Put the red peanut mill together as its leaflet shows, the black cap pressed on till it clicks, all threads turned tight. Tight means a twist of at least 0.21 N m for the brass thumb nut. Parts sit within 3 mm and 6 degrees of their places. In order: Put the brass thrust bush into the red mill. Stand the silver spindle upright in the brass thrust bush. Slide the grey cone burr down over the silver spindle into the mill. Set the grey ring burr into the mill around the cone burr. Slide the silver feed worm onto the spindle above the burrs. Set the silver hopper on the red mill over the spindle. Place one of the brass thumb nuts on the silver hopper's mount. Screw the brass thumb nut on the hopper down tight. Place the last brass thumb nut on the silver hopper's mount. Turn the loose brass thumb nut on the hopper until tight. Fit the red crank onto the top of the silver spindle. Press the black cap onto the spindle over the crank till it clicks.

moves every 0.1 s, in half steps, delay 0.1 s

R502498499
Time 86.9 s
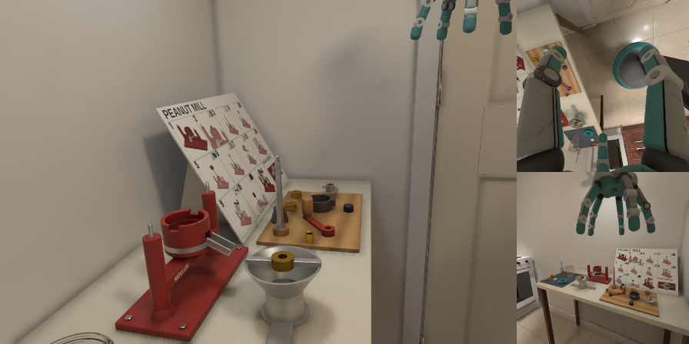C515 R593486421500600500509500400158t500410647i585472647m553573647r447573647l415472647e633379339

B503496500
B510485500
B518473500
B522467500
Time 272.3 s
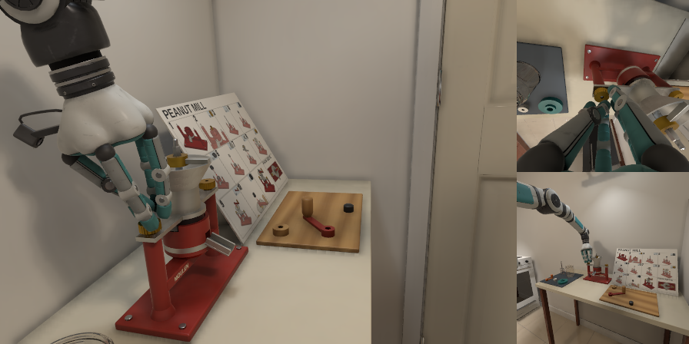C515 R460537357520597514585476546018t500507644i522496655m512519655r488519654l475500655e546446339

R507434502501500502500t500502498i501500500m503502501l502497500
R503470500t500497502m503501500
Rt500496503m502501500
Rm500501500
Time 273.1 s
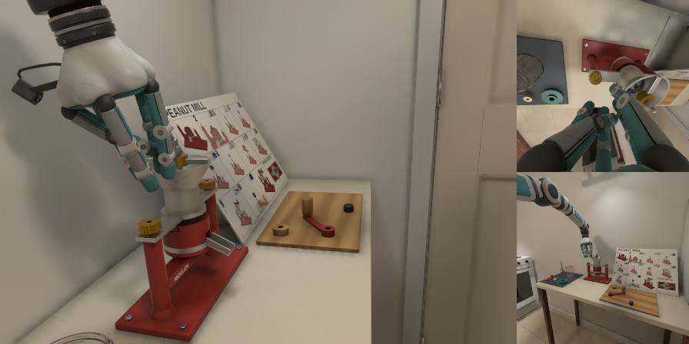C515 R462525358520597515585476546035t500525629i525497655m514521656r487522655l474498655e548438340

R535456488488484510500
R550448494483480514500
R557452498483476517500t500499500
R559458501483476517500
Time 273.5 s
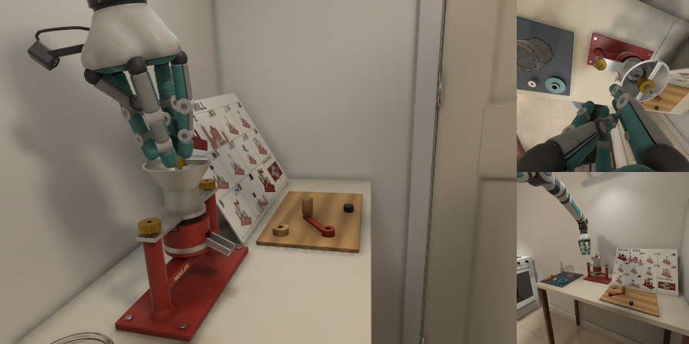C515 R470516356510599508580488558035t500526629i525497655m514521656r487522655l474498655e556419340

R554470504488482513500
R542482506494488508500t500500501
R524492506497494503500
R508498503497498500500
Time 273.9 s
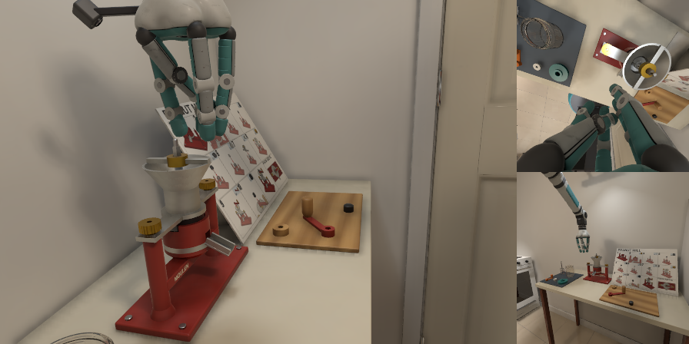C515 R480511356500600501573500568035t500525630i525497655m514521656r487522655l474498655e569403342

hold
R503498500
Rt500499501m500501500
Rt500486511i509496501m506508501r494508501l491496501
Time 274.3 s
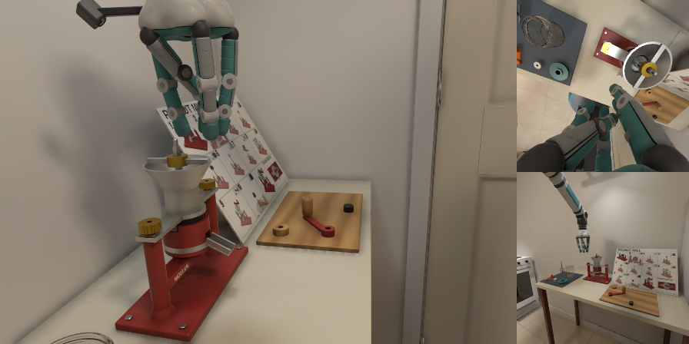C515 R480511357500600500573500569035t500526630i525497655m514521656r487522655l474498655e570402342

Rt500455524i523490501m517523501r483521501l471487501
Rt500425524i542482498m530540496r470537497l453479496
Rt500404506i549480492m529539493r467542491l455480493
Rt500429495i536486492m524532490r476530491
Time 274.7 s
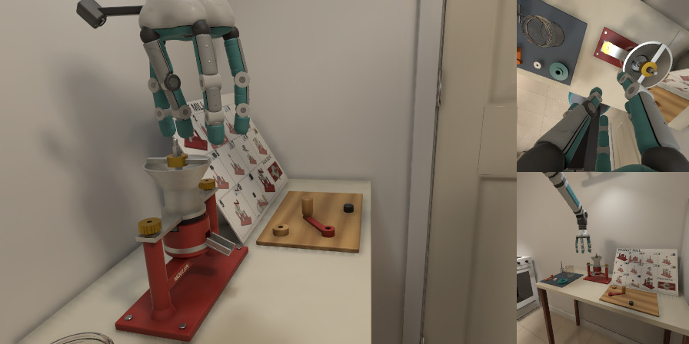C515 R480511357500600500573500569082t500470657i554484656m535548656r467548656l441483656e570402342

Rt500454489i521492493r486518492l480492493
Rt500483493i511496495
Rt500494496
R504496502t500501498i502499498m500500499r500500499l499500498
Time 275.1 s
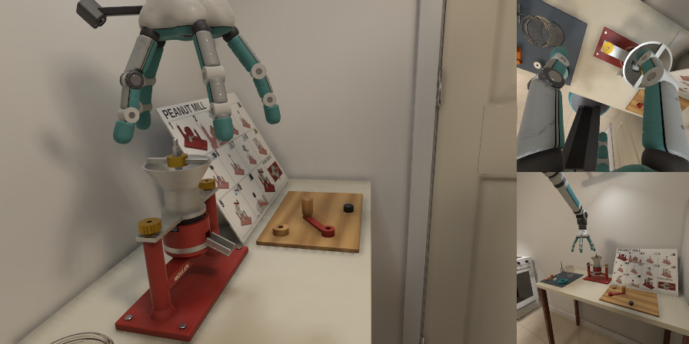C515 R480511357500600500573500569158t500411648i583473648m552572647r448572647l416473648e570402342

R506484510t500505499i497501499m497496499r502496499l504501499
R514474522500498500500t500508500i493502500m495494500r504494500l508502500
R528484550500492500500t500510500i491503500m495493500r505493500l509503500
R543500577500484500500t500510500i490503500m494492500r506492500l510503500
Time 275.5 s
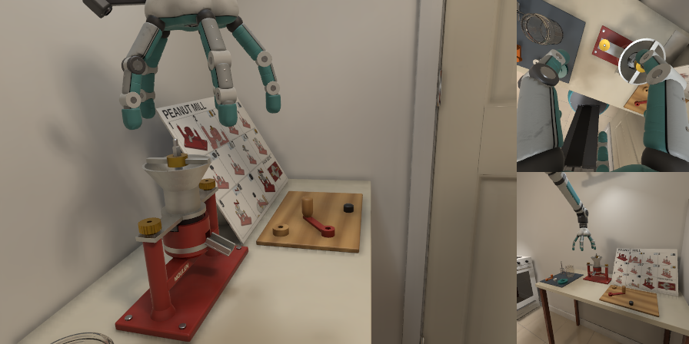C515 R482508360500600500572500570149t500417647i579474647m548567647r451567647l421474647e572401343

R548516588500478500500t500508500i490503500m494491500r506491500l510503500
R549528590500474500500t500506500i490503500m494492500r507491500l510503500
R549536587500468500500t500505500i490504500m494492500r507491500l510503500
R549540587500466500500t500506500i490504500m494491500r507491500l510503500
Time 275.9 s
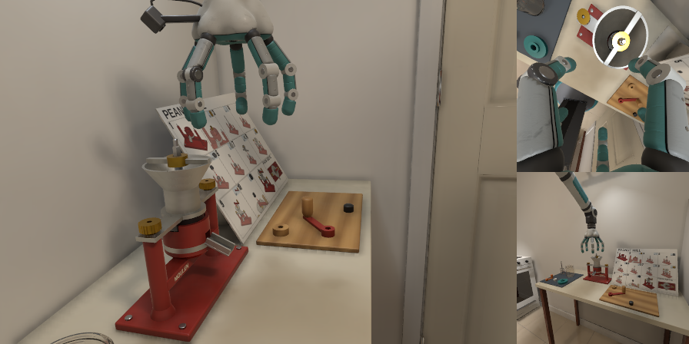C515 R492512379500600500558500581125t500428647i566478647m541557647r459556647l433478647e576399350

R548542586501464502500t500507500i490504500m494491500r507491500l510503500
R548546583503464500500t500508500i490503500m494491500r507491500l510503500
R547548581502462499500t500508500i489503500m493491500r507491500l510504500
R547550581500462500500t500508500i489503500m493491500r507490500l511504500
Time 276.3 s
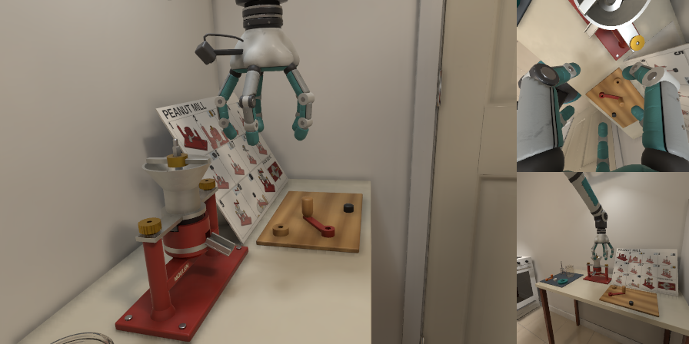C515 R502522398500600500533500594102t500436647i554482647m534546647r467546647l445482647e577401359

R547552581500464500500t500508500i489504500m493491500r507490500l511504500
R545552580500466500500t500509500i489504500m493491500r507490500l511503500
R543556577501468502500t500510500i489504500m493490500r507490500l511503500
R543558574503472500500t500510500i488504500m493490500r507491500l511504500
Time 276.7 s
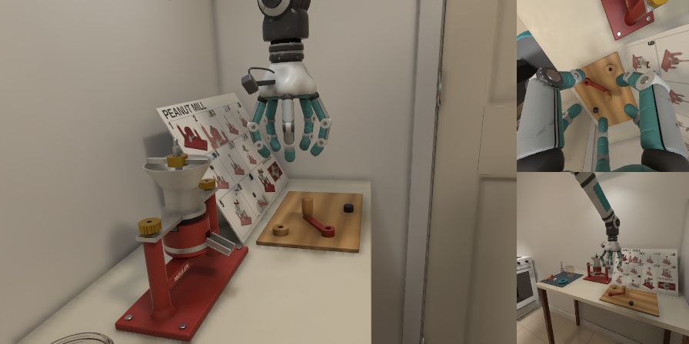C515 R512535417500600499506501600076t500447647i541487647m526536647r476534647l458486647e577407370

R539562567503478500500t500511500i489504500m493490500r507491500l511504500
R533562559500484500500t500511499m493491499r503495499l511504499
R523548538500492500500t500511499i494502499m496495499r503495499l507502499
R513532518t500511500i495501500m497496500r502496500l505501500
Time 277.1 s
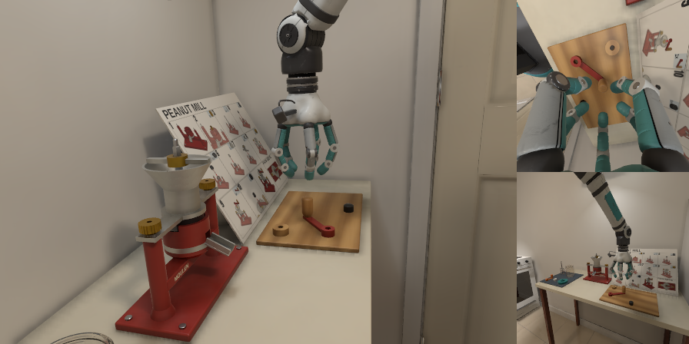C515 R520549431500600499491501600051t500461646i530491647m518524647r482525646l471491647e576416380

R505514503t500511501i497501500m499498500
Rt500506498i487504495m492489495r507491496l513504495
Rt500501500i499500500m500499500r501499500l501500500
Rt500501500l498500500
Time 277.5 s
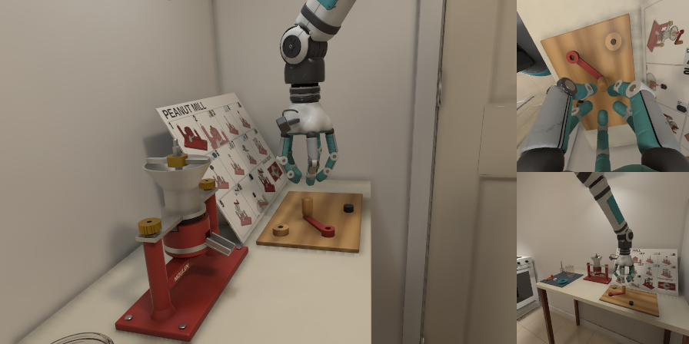C515 R521552432500600500491500600036t500472646i524492646m515520646r485521646l476492646e576419383

Ri505498502
hold
Rr499501500
R502498496m500501500
hold
